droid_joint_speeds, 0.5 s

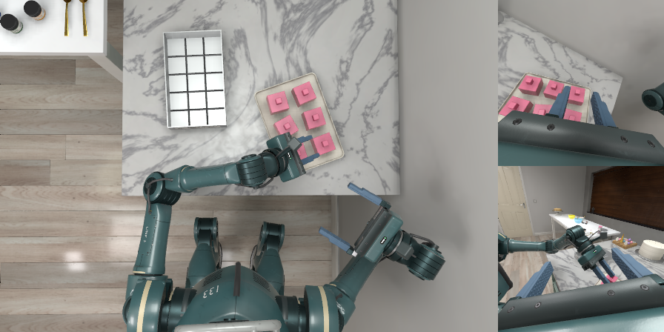R joints 53 37 20 126 104 -92 168, 351 -208 341, 44 89 -14, 87 -39 30, 110. L joints 77 2 -52 91 -119 72 13, 499 -164 196, 36 -73 -57, -89 -45 1, 40. Torso joints 249. Base. Camera 407 13 1095, 3 -2 -100, 8 -100 2

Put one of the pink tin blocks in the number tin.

[0.01, 0.00, 0.00, 0.00, 0.00, 0.00, 0.00, 0.00, -0.13, -0.25, -0.17, -0.42, -0.11, -0.23, -0.22, 0.64, -0.002, 0.000, 0.000, 0.000]
